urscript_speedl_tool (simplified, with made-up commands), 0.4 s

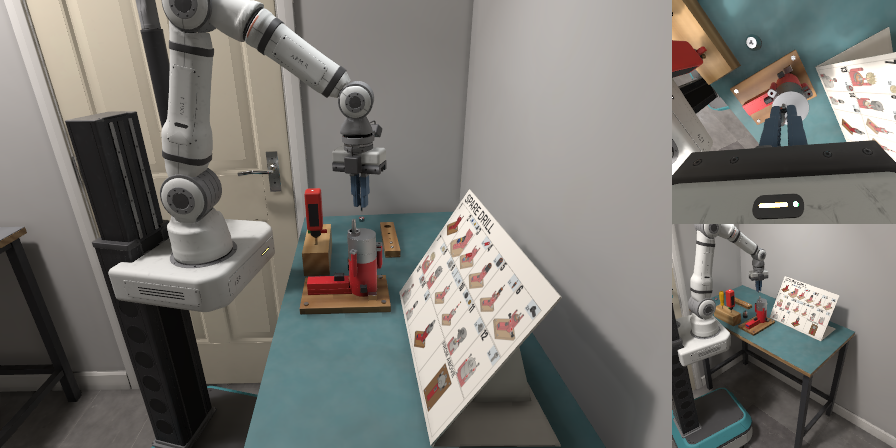R 40 324 880, 1 100 0, 90 -1 -43, 8. Camera 564, -2 39 92, 100 5 0

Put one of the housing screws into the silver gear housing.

speedl(in_tool([-0.142, 0.010, 0.089, 0.00, 0.00, 0.24]), a=5)
rq_move(255)
